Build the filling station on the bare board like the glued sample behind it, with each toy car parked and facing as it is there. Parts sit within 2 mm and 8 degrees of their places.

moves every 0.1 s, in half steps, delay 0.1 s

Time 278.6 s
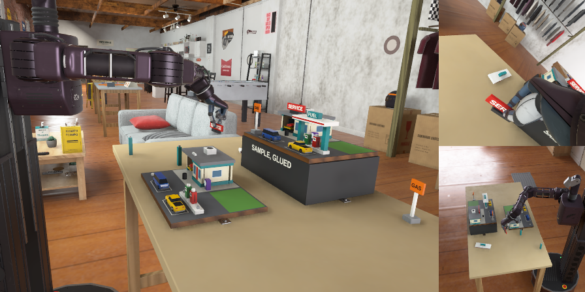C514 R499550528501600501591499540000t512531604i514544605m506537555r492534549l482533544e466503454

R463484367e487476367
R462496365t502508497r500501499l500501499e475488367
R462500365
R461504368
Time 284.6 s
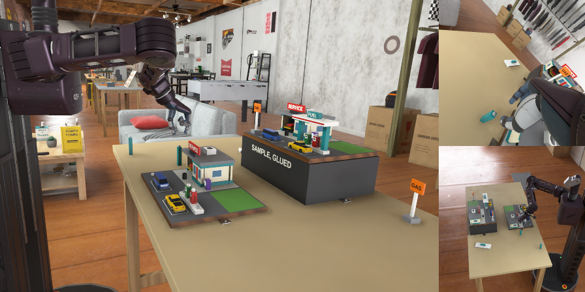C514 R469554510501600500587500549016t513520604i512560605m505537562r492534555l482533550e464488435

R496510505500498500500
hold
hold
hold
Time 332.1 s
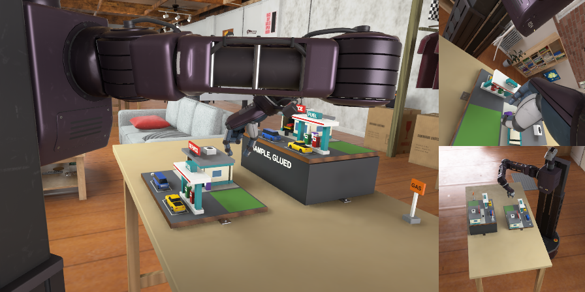C514 R514548425499598520400498508013t513522604i513558605m506536562r491533556l482533550e543500354

R565498497497560499500
R563498497496558500500
R564500498496558500500
R564500498496560500500
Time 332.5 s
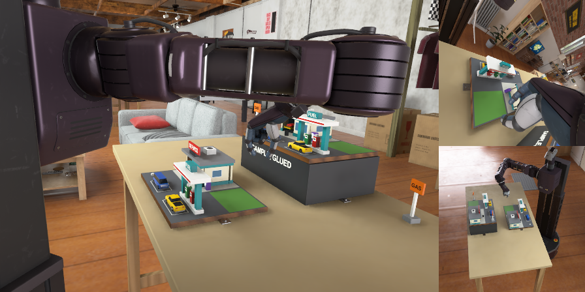C514 R527547425506598516411498546013t513522604i513558605m506536562r491533556l482533550e540501345

R564500498496560500500e486510471
R565498497497560502500e486512476
R565498497497558502500
R565498497498560501500
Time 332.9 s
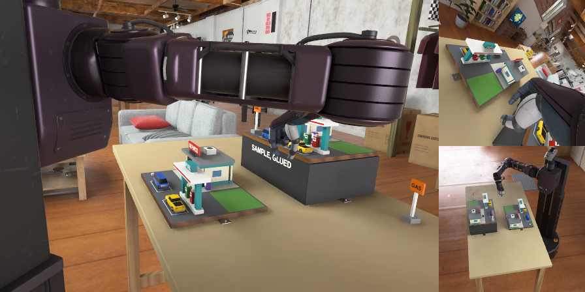C514 R540547424510599510436498577013t513522604i513558605m506536562r491533556l482533550e538503340

R564500498498560501500
R564500498499558503500
R565500497498558504500
R566498499498558504500
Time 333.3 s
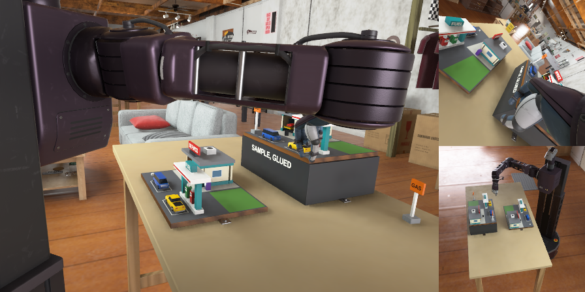C514 R553548423511599505471499596013t513522604i513558605m506536562r491533556l482533550e536503337

R566498499499560503500
R565500497499560503500
R565500497500560504500
R564498498500560504500
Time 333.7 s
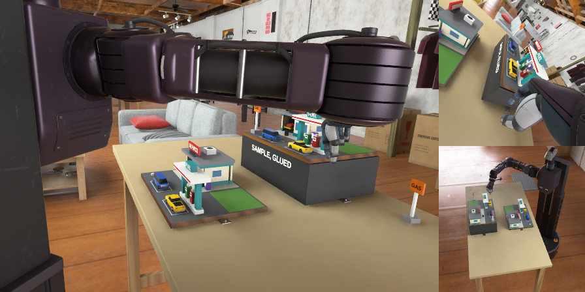C514 R566547422509600500510499599013t513522604i513558605m506536562r491533556l482533550e537503337

R565498497502560503500
R565498497501558502500
R567500496501560502500
R565500497501560502500
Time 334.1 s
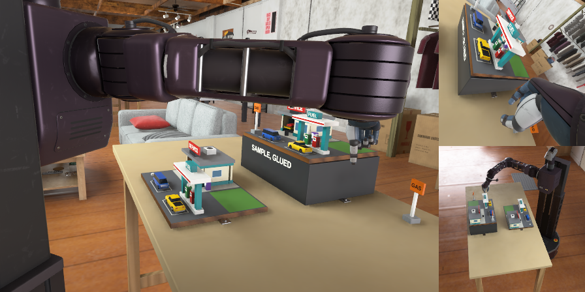C514 R579547421505600498548500588013t513522604i513558605m506536562r491533556l482533550e538502340

R565498497502560503500
R565498497504560502500
R565500497504560502500
R565500497503558501500
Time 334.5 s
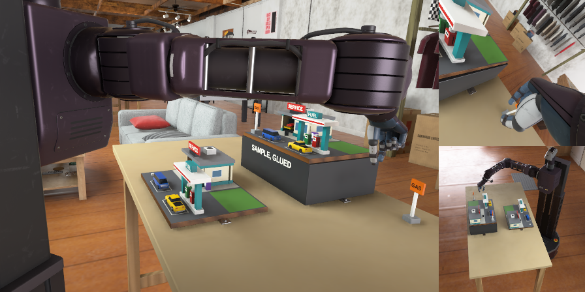C514 R592547420502600498578500562013t513522604i513558605m506536562r491533556l482533550e541501346

R565500497503558501500
R570502497503554501500
R571504496503546501500
R560506496502530499500
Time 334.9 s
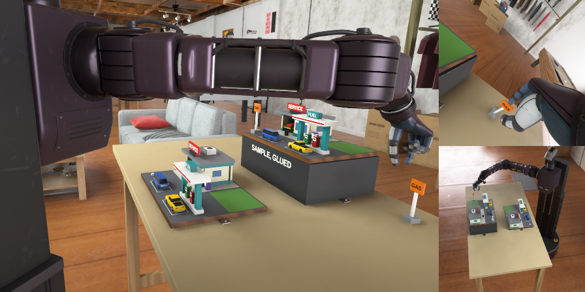C514 R606548419500600499596500529013t513522604i513558605m506536562r491533556l482533550e543500355

R545506498502516499500
R527504499499506498500
R515502498
hold
